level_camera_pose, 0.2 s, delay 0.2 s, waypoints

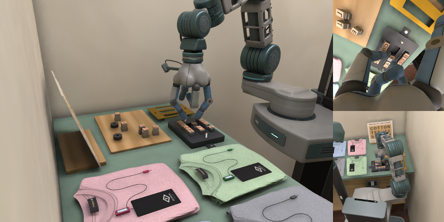R 81 287 689, 2 100 -5, 99 -1 16, 23, tips 0 -20 157, 126 0 136, 0 22 158, 23 0 98. Base. Camera 353, 1 37 93, 100 -2 0
R520572422502600495599499516023t500500500i500500500m500500500r500500500 B500500500

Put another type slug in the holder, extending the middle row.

R499571417501600499553499415022t500500501m500498499
